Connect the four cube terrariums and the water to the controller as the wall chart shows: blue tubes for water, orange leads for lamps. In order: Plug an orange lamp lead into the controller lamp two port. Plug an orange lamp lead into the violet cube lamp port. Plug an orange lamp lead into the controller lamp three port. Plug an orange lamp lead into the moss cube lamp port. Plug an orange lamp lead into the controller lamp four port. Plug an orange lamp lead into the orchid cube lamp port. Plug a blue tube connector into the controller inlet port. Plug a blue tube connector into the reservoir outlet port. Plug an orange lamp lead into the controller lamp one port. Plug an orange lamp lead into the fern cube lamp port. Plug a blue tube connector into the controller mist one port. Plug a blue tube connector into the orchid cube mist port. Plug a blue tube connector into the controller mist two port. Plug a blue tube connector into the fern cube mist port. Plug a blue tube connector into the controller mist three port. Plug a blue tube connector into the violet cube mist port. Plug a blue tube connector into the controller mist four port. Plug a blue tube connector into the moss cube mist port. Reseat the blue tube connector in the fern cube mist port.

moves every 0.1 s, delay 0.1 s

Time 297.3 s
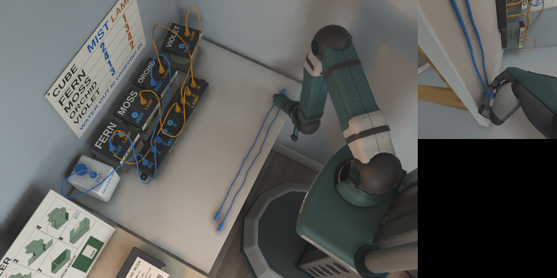C568 R572843430533577555418495557001t518534606i518558608m507543568e575715406

R496467499500501502500t501514493i503485492m500500497
R489456496499501506500t501510495i502489494m500500497
R480452494498502510500t501507497i502492496m500501498
R473454492496503513500t501509495i502491494
R469458490495504516500t500510494i502489493m500501499
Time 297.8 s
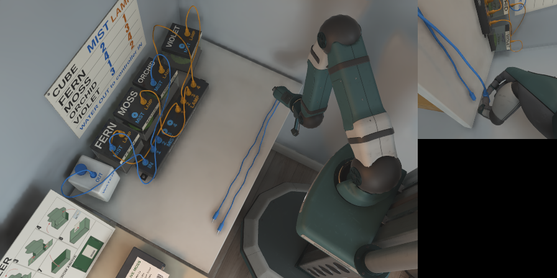C568 R568825429528580553420489558001t518534606i518557609m507544564e574697400

R467459489495504517500t501512493i502488492m500501499
R465461489495504517500t501514493i503487492
R464462488494504517500t501515492i503485491
R461466487493503518500t501516491i503484490
R458471485492502518500
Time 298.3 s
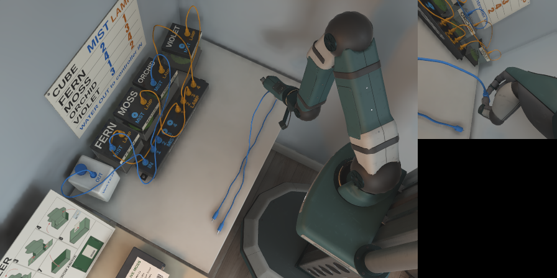C568 R550804422506590543430473566002t518534606i518557609m507545562e570675383

R455477482491501517500
R454483477491500516500
R455487473491499516500
R456488470490499516500
R457488469489499516500
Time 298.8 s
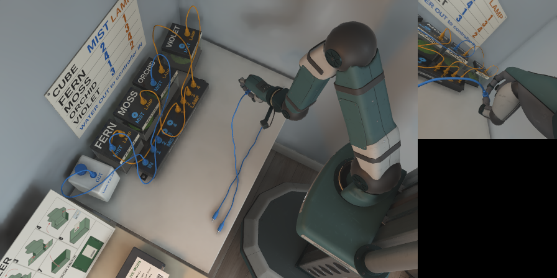C568 R526793411479594528441465573001t517535606i520557609m507545562e565666369

R457489469488500515500
R456489471487500514500
R455490472487500514500
R454495474486500514500
R452505479485502514500
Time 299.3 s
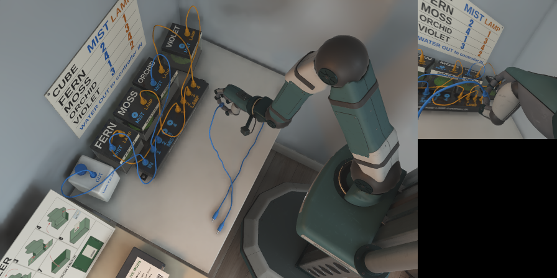C568 R504787395455589507450468580001t517535606i520557609m507545562e558664359

R453517486484504514500
R456529494484506514500t503515492i502484489
R460537499484507513500
R462539501485507512500
R463540503486507511500
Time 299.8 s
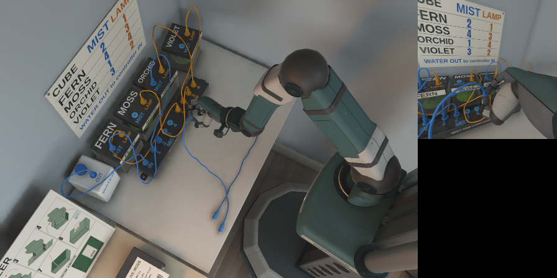C568 R479796388435575488463483591002t518534606i519557609m507545562e542678360

R463541504486506510500
R466540506489505508500
R471538509492504506500
R479531509
R486523508499501501500
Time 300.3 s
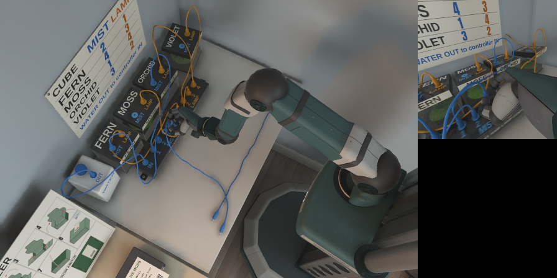C568 R460817389423560479473499596002t518534607i518557609m507545562e528702363

R492514507
R497507505t501517490
R499503503t501513493i503487492
Rt500509496i502491495
Rt500508496
